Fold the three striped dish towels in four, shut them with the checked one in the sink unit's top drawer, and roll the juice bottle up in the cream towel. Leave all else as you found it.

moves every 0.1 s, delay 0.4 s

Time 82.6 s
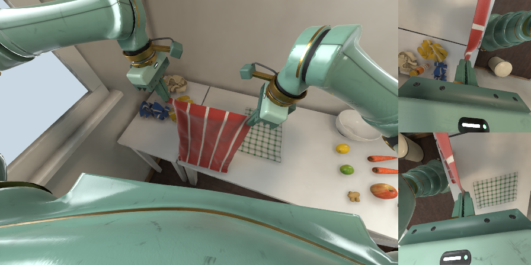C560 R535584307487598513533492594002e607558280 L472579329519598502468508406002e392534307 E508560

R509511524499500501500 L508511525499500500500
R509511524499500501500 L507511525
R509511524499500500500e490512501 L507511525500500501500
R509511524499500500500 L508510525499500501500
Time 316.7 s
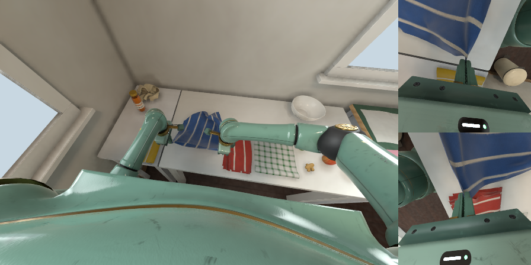C560 R523661316495600507517494598002e587575286 L458661329507600505482506402002e429612259 E508560

R499467497 L500467497e442488528
R498468496499500500500 L497469495498500500500e424477535
R497462494498500501500 L497464491e426464540
R498456491 L499458489497500498500e432452543
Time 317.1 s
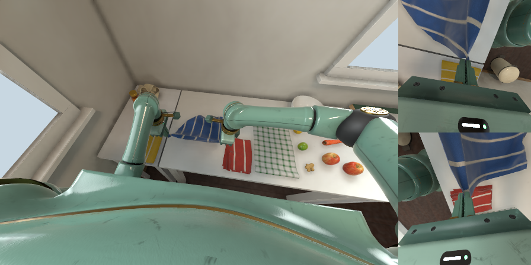C560 R523639319492600505515496599002e592564289 L457640329509600503485505401002e439611261 E508560

R498453489 L499455487e442444541
R498452489499500500500 L498454487497500499500e455441537
R497452489 L497454488e467444531
R497453490498500501500 L498454488497499499500e479451524
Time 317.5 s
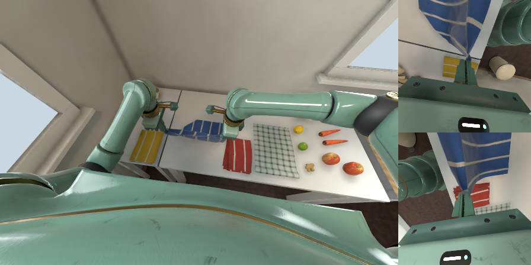C560 R523627317492600504515497599002e595555291 L457627328508600504485505401002e412603275 E508560

R498452490 L499452488e484452521
R498451489 L499452489e487451519
R497452489499500500500 L499454489498500500500e489450516
R497455489 L498456490498500499500e491453511
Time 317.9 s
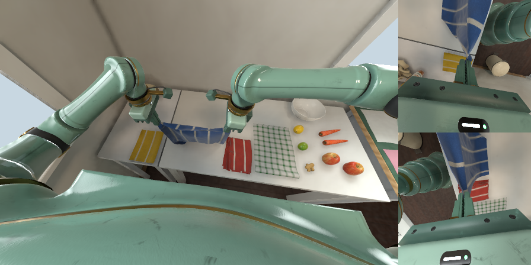C560 R522604312491600503515498599002e596541292 L456605323509600502485503401002e393579291 E508560

R498472493 L499472493
R499490498499500501500
R500499501
L500500501499500500500
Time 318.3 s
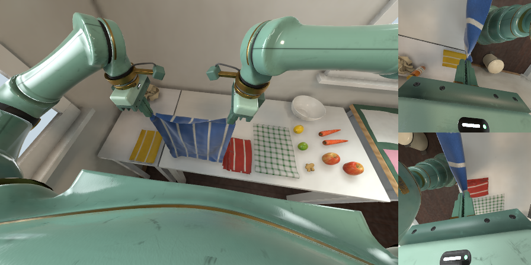C560 R521586308490599502515499599002e597526292 L456588318510600501485502401002e387558299 E508560

hold
L500499499
hold
hold
